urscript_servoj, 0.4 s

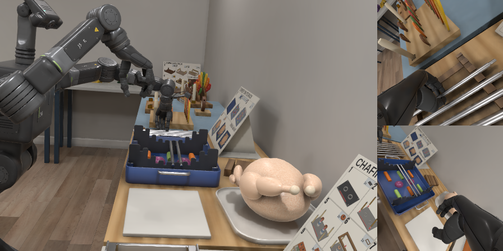R joints 112 67 -63 107 98 -93 19, 422 -292 1183, 0 0 -100, 90 43 0, 32, tips 15 23 124, 23 71 125, 7 70 126, -10 40 66, -21 39 60. L joints 108 54 -122 61 90 -80 103, 543 520 888, 3 -32 -95, 11 -94 32, 7, tips 15 -36 124, 21 -58 125, 4 -59 125, -13 -58 122, -28 -55 109. Torso joints 255. Base. Camera 488 -1456 1349, 8 97 -21, 99 -6 8
servoj([1.9547, 1.1643, -1.1033, 1.8625, 1.7184, -1.6296, 0.3329]) # right
rq_move(169) # right
set_thumb([0.015, 0.023, 0.124]) # right
set_index([0.023, 0.071, 0.125]) # right
set_middle([0.007, 0.070, 0.126]) # right
set_ring([-0.010, 0.040, 0.066]) # right
set_little([-0.021, 0.039, 0.060]) # right
servoj([1.8860, 0.9355, -2.1265, 1.0562, 1.5631, -1.4007, 1.7980]) # left
rq_move(236) # left
set_thumb([0.015, -0.036, 0.124]) # left
set_index([0.021, -0.058, 0.125]) # left
set_middle([0.004, -0.059, 0.125]) # left
set_ring([-0.013, -0.058, 0.122]) # left
set_little([-0.028, -0.055, 0.109]) # left
set_torso([0.255])
set_base([0.000, 0.000, 0.0000])

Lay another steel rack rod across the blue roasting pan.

servoj([1.9551, 1.1656, -1.1027, 1.8641, 1.7192, -1.6298, 0.3335]) # right
set_thumb([0.015, 0.024, 0.124]) # right
set_little([-0.021, 0.040, 0.060]) # right
servoj([1.9488, 0.9465, -2.1050, 1.0743, 1.5507, -1.4695, 1.7858]) # left
rq_move(255) # left
set_thumb([0.017, -0.051, 0.119]) # left
set_index([0.021, -0.051, 0.122]) # left
set_middle([0.004, -0.055, 0.124]) # left
set_ring([-0.013, -0.054, 0.120]) # left
set_base([0.000, 0.000, 0.0001])
